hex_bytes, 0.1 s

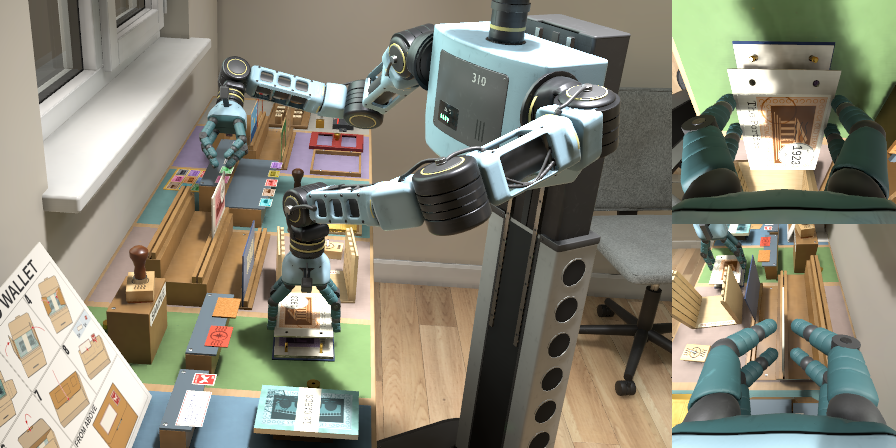R -209 603 1585, -2 59 -81, -100 0 3, 14, tips 19 -15 131, 19 15 131, -19 15 131, -19 -15 131. L -15 754 1207, 0 100 0, -100 0 -3, 97, tips 19 56 132, 19 -57 133, -19 -57 133, -19 56 133. Base. Camera 795, 2 42 90, 100 -6 0

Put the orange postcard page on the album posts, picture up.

7B97F7838800800800E128008008008008008008008008008008008008377FE807800800800433800800800800800800800800800800800800800800800
